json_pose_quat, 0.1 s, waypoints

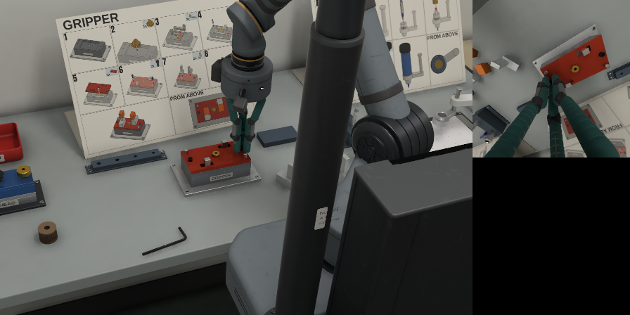R 490 18 66, 0 1 -100, -22 98 1, 8. Base. Camera -575 488 951, 72 -31 -62, -36 -93 5
{"arm": {"position": [0.490, 0.018, 0.066], "rotation": [0.001, 0.111, -0.994, -0.003], "gripper": 0.008}, "base": [0.000, 0.000, 0.000]}

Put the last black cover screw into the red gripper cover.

{"arm": {"position": [0.490, 0.018, 0.065], "rotation": [0.003, -0.223, -0.975, -0.003], "gripper": 0.000}}
